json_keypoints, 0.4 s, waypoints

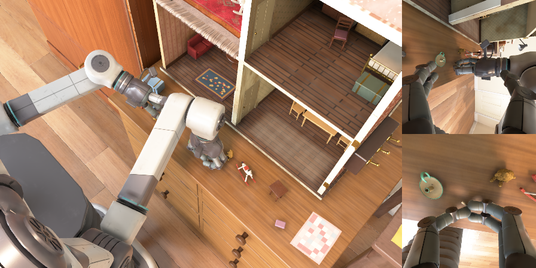R 505 -133 9, 1 2 -100, 24 -97 -1, 0, tips 0 -6 129, 12 6 130, -12 5 130. L 502 -20 122, 31 -85 -42, -6 -46 89, 118, tips 0 68 145, 12 -67 147, -12 -67 147. Camera 176 -462 948, 35 37 -86, 71 -70 -1
{"right": {"points": [504.4, -134.9, 129.4, 503.0, -123.1, 9.6, 507.8, -142.5, 9.3], "thumb": [0.0, -5.8, 128.6], "index": [11.5, 5.9, 129.9], "middle": [-11.5, 4.9, 129.7]}, "left": {"points": [464.8, 82.8, 172.3, 497.8, -51.1, 183.2, 506.2, 12.1, 60.7], "thumb": [0.0, 68.1, 145.4], "index": [11.5, -67.1, 146.6], "middle": [-11.5, -67.1, 146.6]}}

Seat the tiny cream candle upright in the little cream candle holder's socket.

{"right": {"points": [495.0, -150.9, 139.6, 498.9, -124.5, 22.2, 512.2, -139.4, 20.9], "thumb": [0.0, -3.8, 127.4], "index": [11.5, 3.3, 129.5], "middle": [-11.5, 4.8, 129.5]}, "left": {"points": [464.7, 82.4, 172.4, 497.8, -51.5, 183.1, 506.1, 11.8, 60.8], "thumb": [0.0, 67.9, 145.1], "index": [11.5, -67.5, 146.5], "middle": [-11.5, -67.5, 146.5]}}
